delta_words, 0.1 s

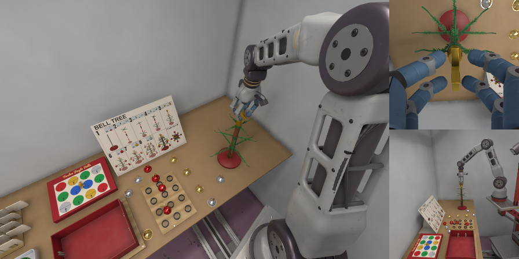R 201 568 550, -1 100 1, -86 0 -50, 25, tips 18 -17 147, 18 24 146, -18 17 147, -18 -17 146. Base. Camera 939, 0 78 63, 100 0 0

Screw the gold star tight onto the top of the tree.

R left 2 down 1 near 1 tipaway 0 close 9t500505500i500496500m500495500r500504500
